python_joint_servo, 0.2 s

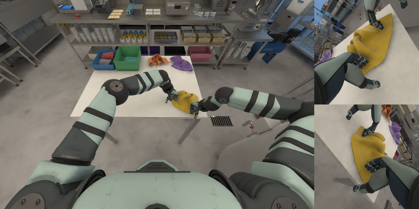R joints 100 56 67 118 59 22 -38, 455 -234 822, -20 -1 -98, 98 9 -20, 60, tips 12 3 104, 18 75 105, 3 75 106, -10 76 102. L joints 95 -8 65 53 45 -16 -78, 554 -96 822, -11 18 -98, -51 84 21, 60, tips 12 -3 105, 17 -75 105, 3 -76 105, -11 -76 102. Torso joints 690. Base. Head 0 56. Camera 125 -2 1411, 56 0 -83, 0 -100 0
right.servo_j([1.751, 0.973, 1.169, 2.055, 1.032, 0.391, -0.656])
right.gripper.move(0.060)
right.move_thumb(0.012, 0.003, 0.104)
right.move_index(0.018, 0.075, 0.105)
right.move_middle(0.003, 0.075, 0.106)
right.move_ring(-0.010, 0.076, 0.102)
left.servo_j([1.654, -0.143, 1.127, 0.920, 0.792, -0.276, -1.359])
left.gripper.move(0.060)
left.move_thumb(0.012, -0.003, 0.105)
left.move_index(0.017, -0.075, 0.105)
left.move_middle(0.003, -0.076, 0.105)
left.move_ring(-0.011, -0.076, 0.102)
torso.move(0.690)
base.move(0.000, 0.000, 0.000)
head.move(0.000, 0.978)

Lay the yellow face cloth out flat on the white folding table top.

right.servo_j([1.749, 0.961, 1.169, 2.049, 1.033, 0.384, -0.653])
right.move_thumb(0.013, 0.003, 0.104)
right.move_middle(0.003, 0.076, 0.106)
right.move_ring(-0.010, 0.077, 0.102)
left.servo_j([1.659, -0.118, 1.135, 0.962, 0.801, -0.247, -1.335])
left.move_index(0.017, -0.076, 0.105)
left.move_middle(0.003, -0.077, 0.105)
